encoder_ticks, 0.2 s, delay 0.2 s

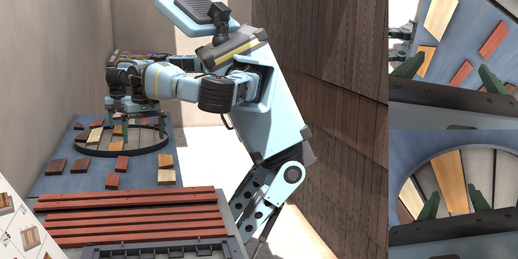R joints 112 36 -90 94 87 -88 148, 534 -177 48, 0 0 -100, -100 0 0, 58. L joints 126 70 -92 121 97 -95 -24, 417 333 132, 0 0 -100, 97 25 0, 110. Torso joints 415. Base. Camera 378 1873 583, -8 -96 -27, -100 9 -2
3324,2456,1021,3122,3037,1049,3736,58,3484,2840,998,3423,3151,972,1777,110,415,0,0,2048

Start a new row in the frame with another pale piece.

3346,2553,1017,3173,3056,1042,3690,72,3484,2840,999,3423,3151,972,1778,110,415,0,0,2048
